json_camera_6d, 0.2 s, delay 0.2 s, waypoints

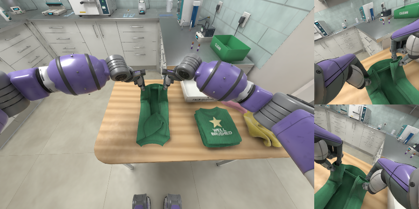R 43 -95 578, -24 62 75, -9 -78 62, 0, tips 16 41 123, 16 57 124, 7 45 63, -10 43 56. L -75 -91 576, 24 61 76, -1 78 -62, 0, tips 15 -39 124, 16 -56 125, 6 -45 65, -10 -42 57. Base. Head 0 52. Camera 1312, 0 -62 -78
{"right": {"position": [0.043, -0.095, 0.578], "rotation": [-0.966, -0.082, -0.244, -0.090, -0.780, 0.619], "gripper": 0.000, "thumb": [0.016, 0.041, 0.123], "index": [0.016, 0.057, 0.124], "middle": [0.007, 0.045, 0.063], "ring": [-0.010, 0.043, 0.056]}, "left": {"position": [-0.075, -0.091, 0.576], "rotation": [0.971, -0.140, -0.196, -0.013, 0.781, -0.624], "gripper": 0.000, "thumb": [0.015, -0.039, 0.124], "index": [0.016, -0.056, 0.125], "middle": [0.006, -0.045, 0.065], "ring": [-0.010, -0.042, 0.057]}, "base": [0.000, 0.000, 0.000], "head": [-0.002, 0.902]}

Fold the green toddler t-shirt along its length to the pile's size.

{"right": {"position": [0.042, -0.088, 0.557], "rotation": [-0.966, -0.077, -0.247, -0.090, -0.796, 0.599], "gripper": 0.000, "thumb": [0.016, 0.049, 0.119], "index": [0.018, 0.047, 0.121], "middle": [0.007, 0.045, 0.063], "ring": [-0.010, 0.043, 0.056]}, "left": {"position": [-0.075, -0.085, 0.555], "rotation": [0.971, -0.135, -0.197, -0.012, 0.797, -0.604], "gripper": 0.000, "thumb": [0.015, -0.043, 0.122], "index": [0.016, -0.051, 0.124], "middle": [0.007, -0.045, 0.064], "ring": [-0.010, -0.042, 0.057]}, "base": [0.000, 0.000, 0.000], "head": [-0.001, 0.902]}
